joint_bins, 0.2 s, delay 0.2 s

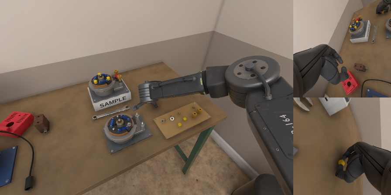R joints 98 12 -122 85 54 -67 71, 610 -60 2, 8 -41 -91, 98 19 0, 4, tips 14 27 90, 16 49 92, 6 37 56, -8 33 50, -18 33 46. L joints 109 94 -79 109 100 -81 -1, 419 432 246, 0 0 -100, -95 31 0, 4, tips 15 -27 91, 15 -51 91, 6 -36 63, -8 -34 55, -18 -33 50. Torso joints 613. Base. Camera 136 -1 489, 73 -2 -68, -3 -100 0

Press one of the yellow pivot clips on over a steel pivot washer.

130 127 129 129 130 126 127 0 128 128 128 128 128 128 128 129 127 128 128 127 128 128 128 128 128 128 128 128 128 128 12 128 128 128 128 128 128 128 128 128 128 128 128 128 128 128 128 128 128 128
